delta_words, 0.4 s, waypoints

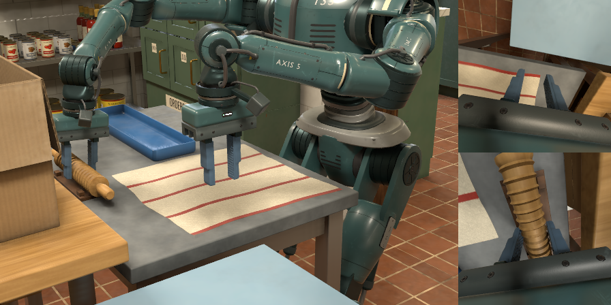R -319 485 1225, -8 100 -6, -83 -9 -56, 41. L -21 391 961, 1 100 0, -85 1 -53, 35. Base. Camera 517, -1 35 94, 100 2 0

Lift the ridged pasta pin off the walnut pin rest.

R right 32 up 38 near 3 tipaway 0 close 10 L right 0 B500500500
